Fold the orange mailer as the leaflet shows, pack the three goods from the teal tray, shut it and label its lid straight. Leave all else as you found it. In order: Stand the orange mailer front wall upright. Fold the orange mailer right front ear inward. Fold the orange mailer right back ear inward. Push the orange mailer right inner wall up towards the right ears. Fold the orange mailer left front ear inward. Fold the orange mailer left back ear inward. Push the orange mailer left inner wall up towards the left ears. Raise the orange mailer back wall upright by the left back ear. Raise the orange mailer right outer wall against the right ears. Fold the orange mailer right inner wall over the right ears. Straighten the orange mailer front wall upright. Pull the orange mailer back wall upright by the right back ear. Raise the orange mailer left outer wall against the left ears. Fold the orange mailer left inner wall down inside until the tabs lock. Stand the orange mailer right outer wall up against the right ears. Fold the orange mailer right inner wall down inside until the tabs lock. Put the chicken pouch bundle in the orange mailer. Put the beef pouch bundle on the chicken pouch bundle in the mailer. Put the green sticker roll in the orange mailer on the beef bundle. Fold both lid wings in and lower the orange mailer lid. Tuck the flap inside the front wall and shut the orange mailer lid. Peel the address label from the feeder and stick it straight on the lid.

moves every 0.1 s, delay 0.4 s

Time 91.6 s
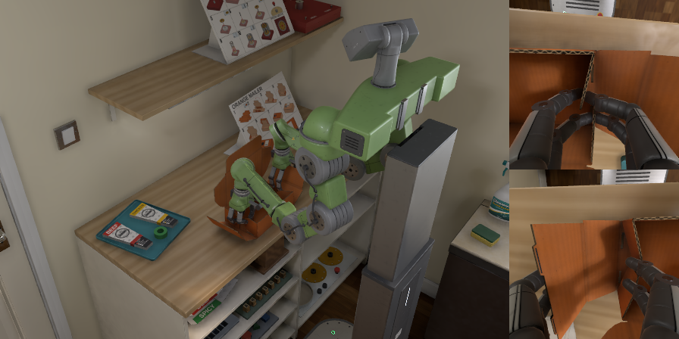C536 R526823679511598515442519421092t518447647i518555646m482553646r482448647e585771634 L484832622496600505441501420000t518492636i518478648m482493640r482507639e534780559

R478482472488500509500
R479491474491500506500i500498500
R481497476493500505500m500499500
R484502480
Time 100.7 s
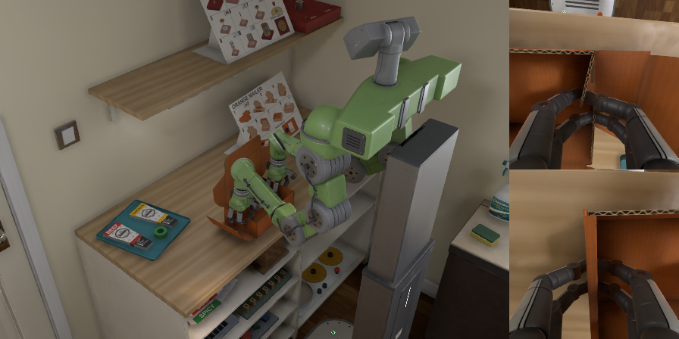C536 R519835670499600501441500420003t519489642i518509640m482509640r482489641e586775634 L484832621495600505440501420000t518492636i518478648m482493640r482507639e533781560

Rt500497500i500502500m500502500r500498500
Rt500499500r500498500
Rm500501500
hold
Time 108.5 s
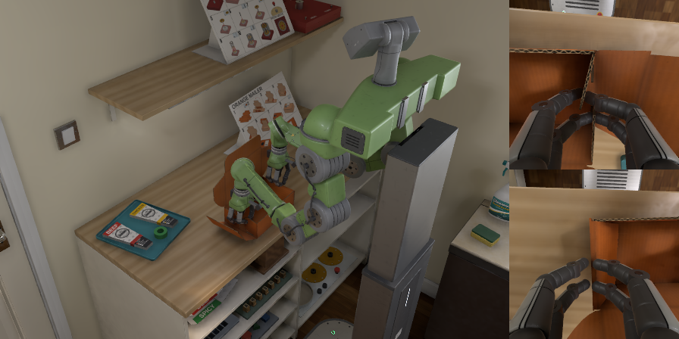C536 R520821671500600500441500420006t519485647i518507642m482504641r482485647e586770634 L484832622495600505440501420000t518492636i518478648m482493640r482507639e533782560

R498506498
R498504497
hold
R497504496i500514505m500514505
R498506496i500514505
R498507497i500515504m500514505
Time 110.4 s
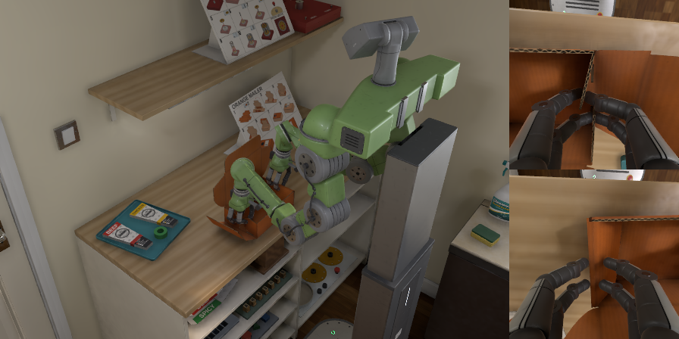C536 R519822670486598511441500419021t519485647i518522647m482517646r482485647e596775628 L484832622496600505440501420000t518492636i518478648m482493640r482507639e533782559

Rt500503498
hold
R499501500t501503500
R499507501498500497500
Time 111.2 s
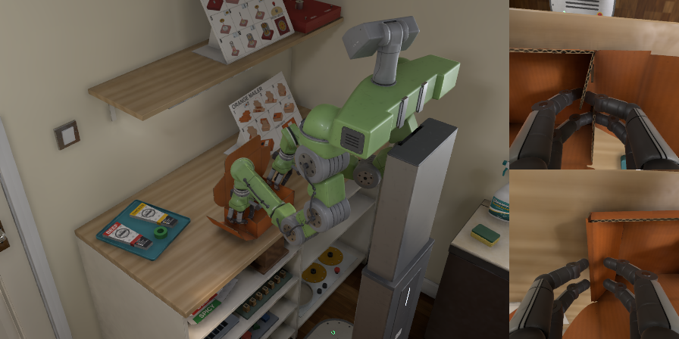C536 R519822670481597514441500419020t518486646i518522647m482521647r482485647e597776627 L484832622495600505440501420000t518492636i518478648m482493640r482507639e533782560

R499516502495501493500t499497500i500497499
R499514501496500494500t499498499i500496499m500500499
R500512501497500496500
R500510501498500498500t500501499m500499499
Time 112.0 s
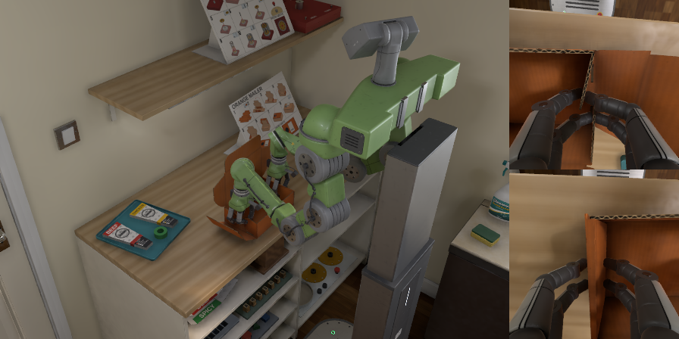C536 R519833670500600500441500419020t518485647i518520646m482521646r482485647e586774634 L484832622496600505440501420000t518492636i518478648m482493640r482507639e533782559

Ri500501500
Rt500502500i500497499m500497500r500503500
R500499501t500505500m500494500r500505500
R500497501i500497499m500499500r500505500
R500497501t500505500r500506500
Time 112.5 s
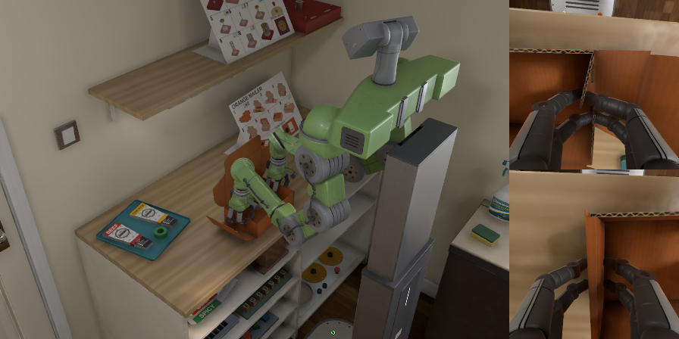C536 R519834670500600500441500419020t518485646i518521648m482522647r482485647e586774634 L484832622496600505440501420000t518492636i518478648m482493640r482507639e533782560

Rt500505498i500490497m500490497r500508497
R500498501t500514493i500475490m500474489r500521489
Rt500522486i500464480m500463480r500532478
R499500500t500523486i500468482m500468482r500533477
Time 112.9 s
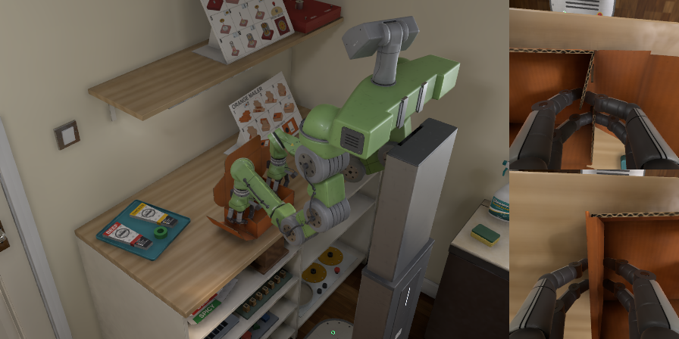C536 R519834670500600500441500419016t518489647i518521647m482521648r482488647e586774634 L484832622496600505440501420000t518492636i518478648m482493640r482507639e534782560

Ri500470482
Rt500521487i500470483m500470483r500532479
R499500499
R499501499
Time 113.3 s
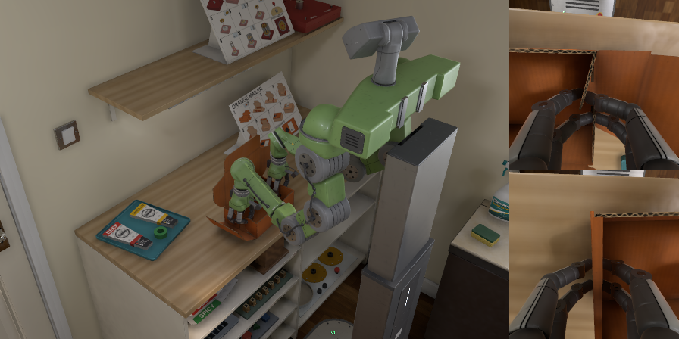C536 R520834671500600500441500419003t518493645i518512645m482512645r482493645e586774634 L484832622496600505440501420000t518492636i518478648m482493640r482507639e533782559

hold
hold
hold
R499503500501500499500
R500507500502500498500
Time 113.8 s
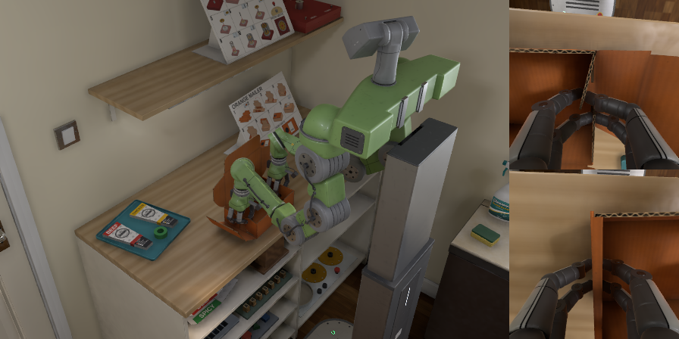C536 R520834671500600500441500419003t518494645i518512645m482512645r482493645e586774634 L484832622496600505440501420000t518492636i518478648m482493640r482507639e533782560

R499508500503500498500
R500510499503500497500
R500512499504500496500
R500514499505500495500i500469482m500469482
R500515499506500495500
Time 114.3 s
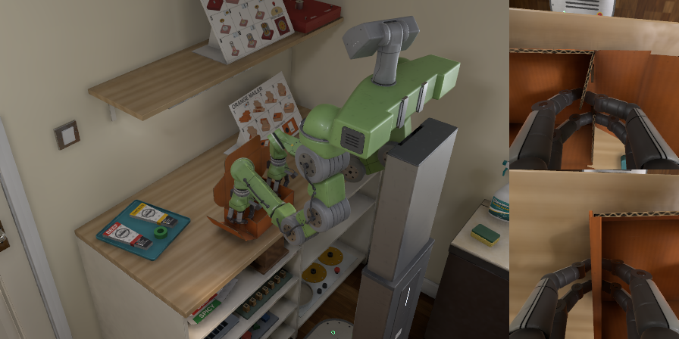C536 R519835671501600502441502419003t518494644i518512644m482512644r482494645e586774634 L484832622495600505440501420000t518492636i518478648m482493640r482507639e533782560

R500515499505500495500
R500515500503500496500
hold
hold
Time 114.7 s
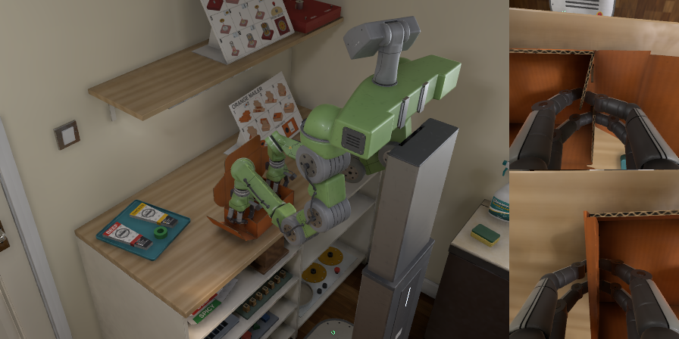C536 R519835671505600509441510420002t518493644i518511643m482511644r482493645e585774633 L484832622495600505440501420000t518492636i518478648m482493640r482507639e533782560

R501511501
R501507501
R501506501
hold
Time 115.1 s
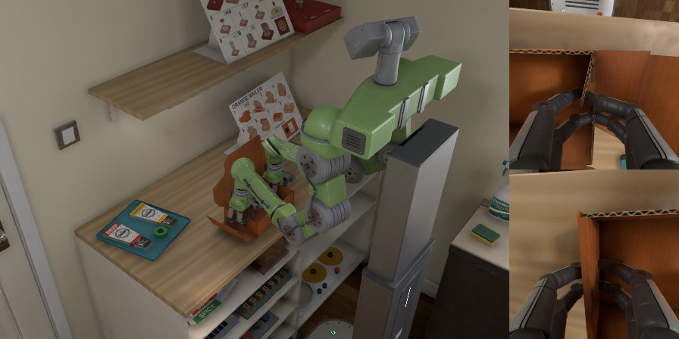C536 R519835671508599513441515420002t518492645i518511643m482511643r482492645e584774632 L484832622495600505440501420000t518492636i518478648m482493640r482507639e533782560

R501507500500500499500
hold
Rt500505496i500489494m500489494r500514492
Rt500489499i500506499m500507500r500494500
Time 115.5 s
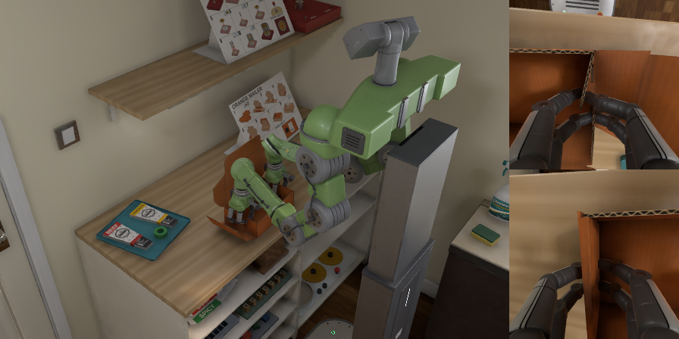C536 R519835671508599513441515420003t518492645i518511643m482511643r482492645e584774632 L484832622495600505440501420000t518492636i518478648m482493640r482507639e533782560

Rt500492497m500506499r500494499
Rt500491497i500506499m500506499r500494499
Rt500491500i500506498m500506498r500493498
Rt500495503i500507499m500508499r500491501
Ri500509500m500510501r500491502
Rt500501502i500513503m500513503
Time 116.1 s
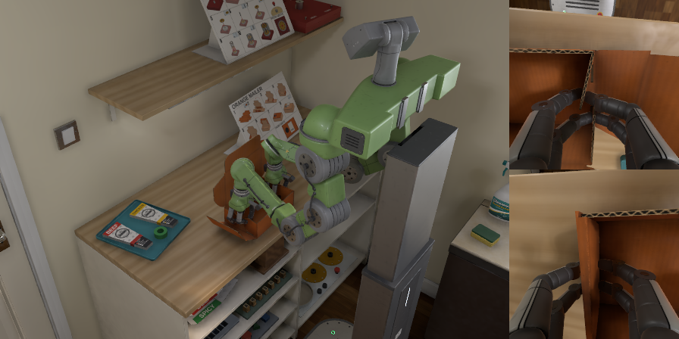C536 R519836671509599512442515420015t518484642i518515642m482516642r482488644e584774632 L484832622496600505440501420000t518492636i518478648m482493640r482507639e533782559

Ri500514503m500513502
Rt500501500i500514502m500512501
Ri500513501m500510500
Ri500510499m500506500
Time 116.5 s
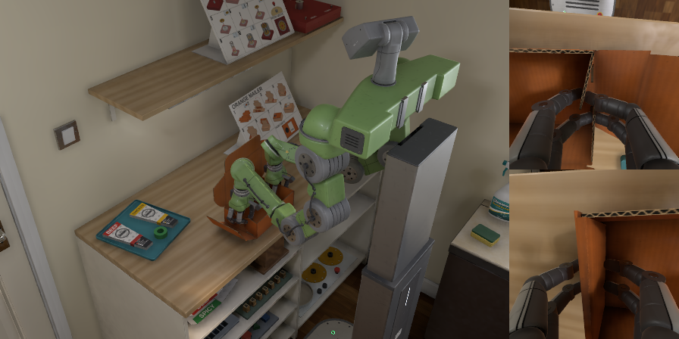C536 R519837671509599512442515420030t518478645i518524641m482525642r482478645e584774632 L484832622495600505440501420000t518492636i518478648m482493640r482507639e533782559

Ri500504499m500507499
Ri500500499m500506499
R500494501499500501500m500504498
R502476504496500503500m500499500
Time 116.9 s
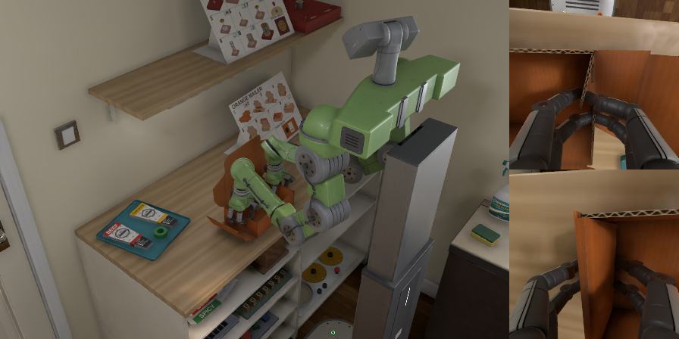C536 R519837671509599512442515420046t518479645i518541644m482539643r482477645e584774632 L484832622496600505440501420000t518492636i518478648m482493640r482507639e533782560

R505461508493500505500i500498499m500497500
R508458510491500506500m500496501
R509465512492500505500t500498501i500499502m500497503
R509477513495500503500i500498503r500499501
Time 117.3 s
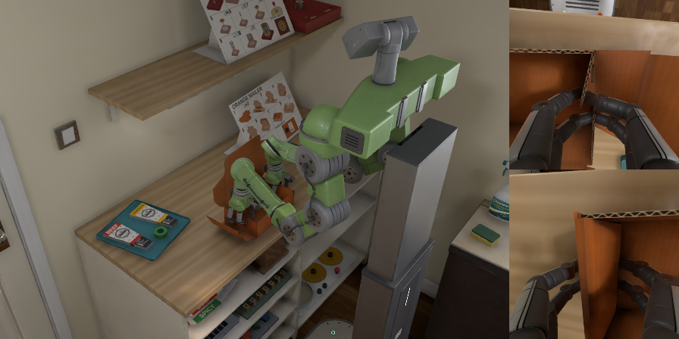C536 R520836671509599512442515420048t518479645i518543643m482545642r482477645e584774632 L484832622496600505440501420000t518492636i518478648m482493640r482507639e533782560

R508490512t500497502m500499503
R506500509t500498501i500499502
R503505505
R501509502i500501501
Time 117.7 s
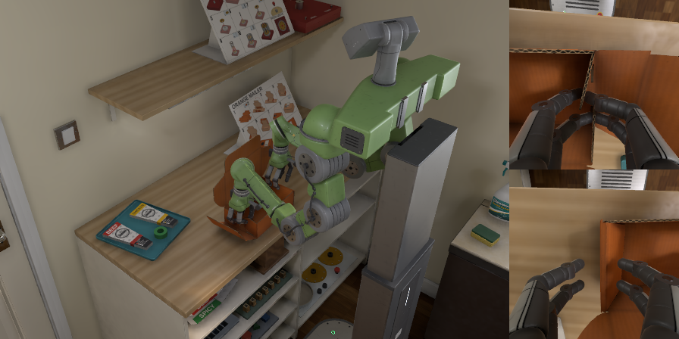C536 R523819675500600500441500419048t518478645i518542643m482542644r482477645e587769635 L484832622495600505440501420000t518492636i518478648m482493640r482507639e533782560

R500510501
R500510501i500500501
R500509500m500500501
R500509500i500500502m500500502
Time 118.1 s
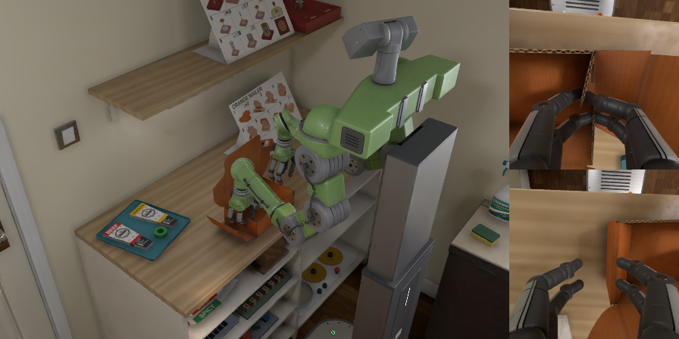C536 R525819678500600499441499419049t518476647i518541646m482541646r482475646e587769636 L484832622496600505440501420000t518492636i518478648m482493640r482507639e533782560

Ri500499502
Rm500500502
Ri500499502
Ri500500502m500501502
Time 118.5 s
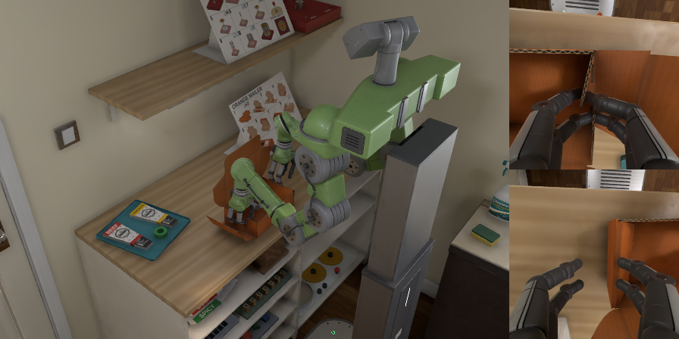C536 R525821678499600499441498419049t518476647i518541646m482541646r482475646e587770636 L484832622495600505440501420000t518492636i518478648m482493640r482507639e533782560

hold
R501509501
hold
hold
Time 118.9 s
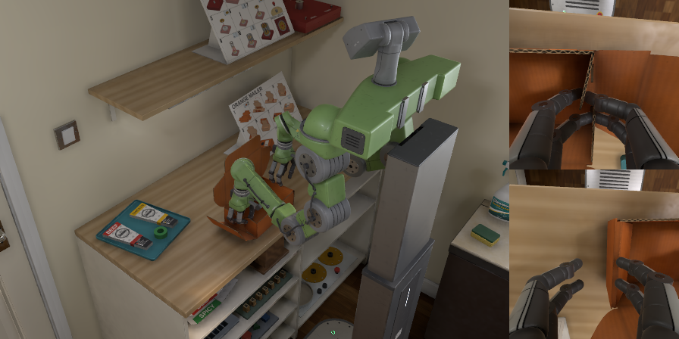C536 R524820678498600498441498419049t518476647i518540647m482540647r482475646e587770636 L484832622495600505440501420000t518492636i518478648m482493640r482507639e533782560

R501508500
R501501500
R502495501501501498500
R507495506496500502500i500500498m500500498
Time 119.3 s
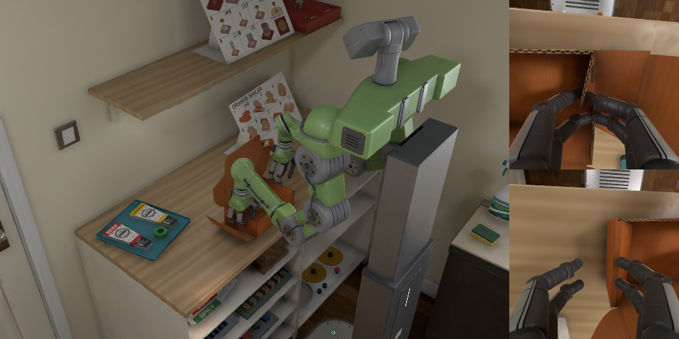C536 R524820678498600498441497419049t518476647i518541648m482541648r482475646e587770636 L484832622495600505440501420000t518492636i518478648m482493640r482507639e533782560

R513498513491500507500i500501497m500502497
R517507517488500510500i500500498m500500498
R517516517487500510500
R512524510487500509500e507503509 Le501503500
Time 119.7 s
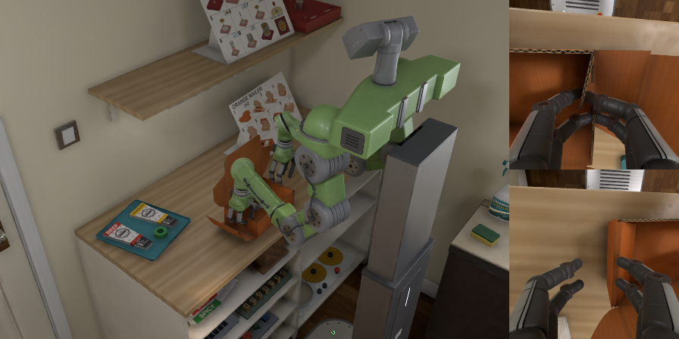C536 R525819678499600498441498419049t518476647i518541648m482542649r482475646e587770636 L484832622496600505440501420000t518492636i518478648m482493640r482507639e533782560

R505525501489500508500 L501510498
R498518494492500506500 L501507498
R493509491495500504500 L501505497
R493504491
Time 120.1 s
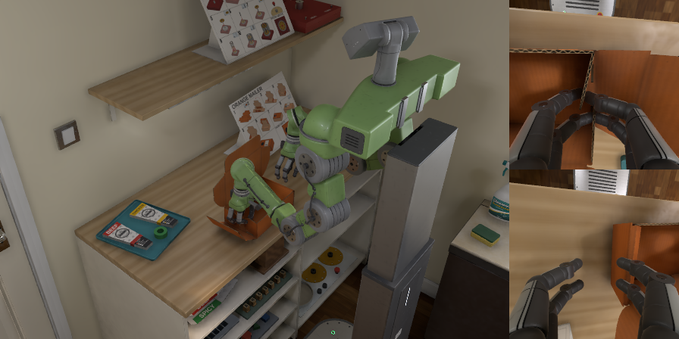C536 R531823685486597480443475422049t518476647i518541646m482542646r482475646e591771641 L484832622495600505440501420000t518492636i518478648m482493640r482507639e533782560

R495501492 L501505498
hold
hold
R500500499i500501501m500501501
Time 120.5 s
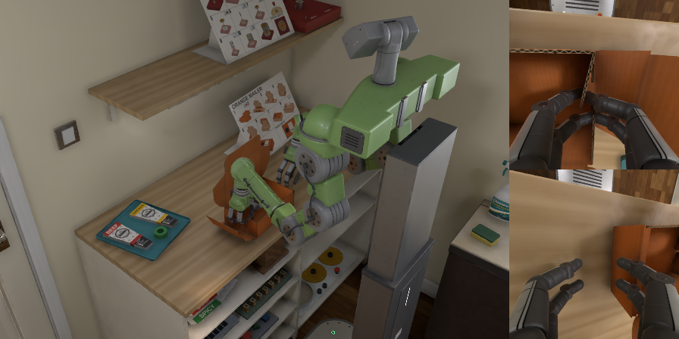C536 R530830682479593469445463425049t518476647i518541646m482541646r482475646e592773641 L484832622496600504440501420000t518492636i518478648m482493640r482507639e534782559

Rm500502501
hold
Rm500503501
Ri500501500 Lt500518508i500488501m500492501r500508501
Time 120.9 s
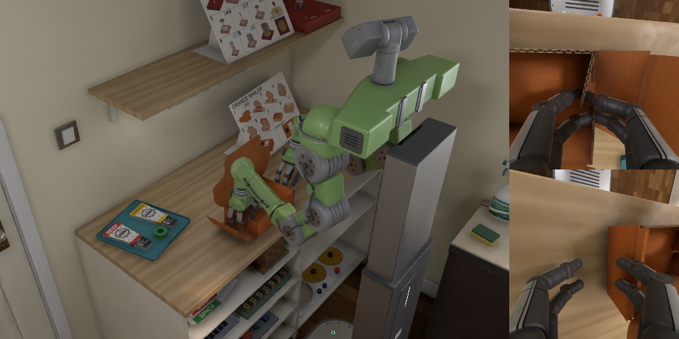C536 R529830681478593470445463425049t518476647i518540646m482540646r482475646e592773641 L484832622496600504440501420000t518492636i518478648m482493640r482507639e534782560

Ri500502500 Lt500517506i500485502m500490502r500506499
Ri500501500m500502499 Lt500517506i500485502m500486505r500506499
Rm500501498 L500501499t500516503i500484501m500486505r500507500
Ri500499500m500501498 Lt500516502i500484500m500486504r500510501
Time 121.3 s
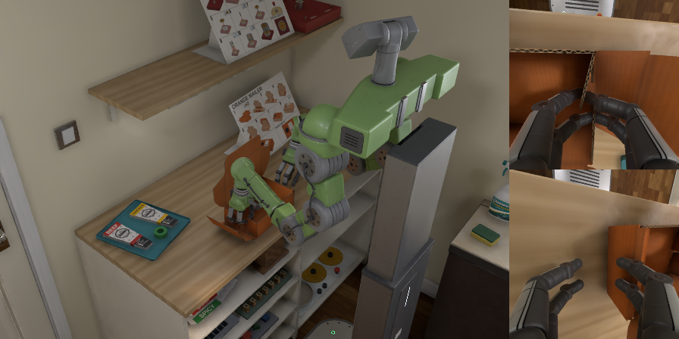C536 R529830681478593469445462425049t518476647i518541647m482541647r482475646e592773641 L484832622496600504440501420000t518492636i518478648m482493640r482507639e533782560

Rm500500498 Lt500515501i500484499m500485503r500511502
Ri500498499m500499499 Lt500508500i500487499m500485502r500511502
Ri500499500m500499501 Lt500503500i500491499m500485501r500510501
Li500494500m500484500
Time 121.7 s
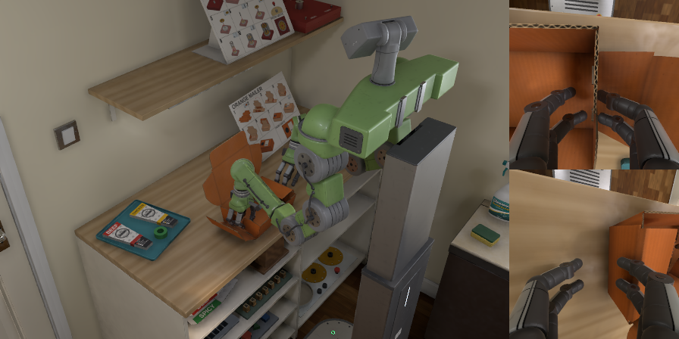C536 R529830681478593469445463425050t518476647i518542647m482542646r482475646e592773640 L484833621496600503441500420039t518515644i518460650m482478645r482516639e534782559

Ri500501500m500500502 Li500495500m500484499
Rm500500502 Lt500499500i500496500m500484499r500501500
Li500496500m500484498
Rm500501501 Li500496500m500487498
